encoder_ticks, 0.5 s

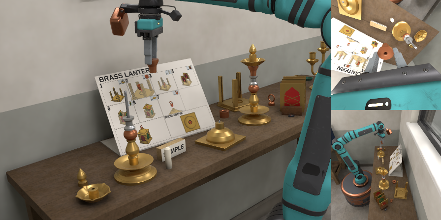R joints -31 -18 98 1 95 -16, 411 218 339, 7 7 -100, -74 68 -1, 41. Camera -636 690 516, 86 -42 -29, -46 -89 -9
1692,1843,3159,2062,3126,1865,41

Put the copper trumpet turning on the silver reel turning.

1519,1873,3153,2052,3099,2036,31
